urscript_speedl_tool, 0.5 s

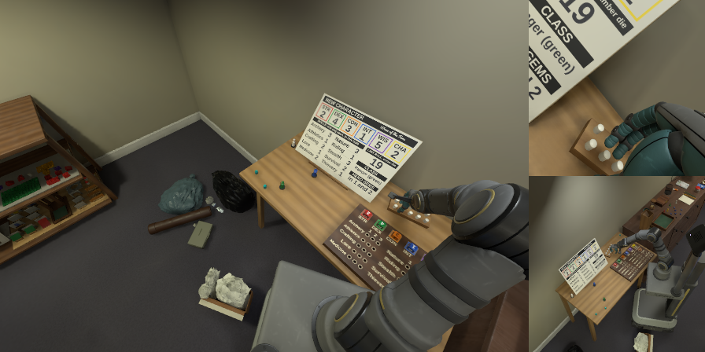R 497 637 347, 0 100 0, 66 0 75, 27, tips 13 19 105, 20 60 106, 6 58 106. Base. Camera 1483, 0 80 61, 100 0 0

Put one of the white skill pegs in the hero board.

speedl(in_tool([0.012, 0.080, 0.062, 0.00, 0.00, 0.47]), a=5)
rq_move(200)
set_thumb([0.000, 0.010, -0.002])
set_index([0.000, -0.010, -0.002])
set_middle([0.001, -0.011, -0.001])
set_base([0.000, 0.000, 0.000])
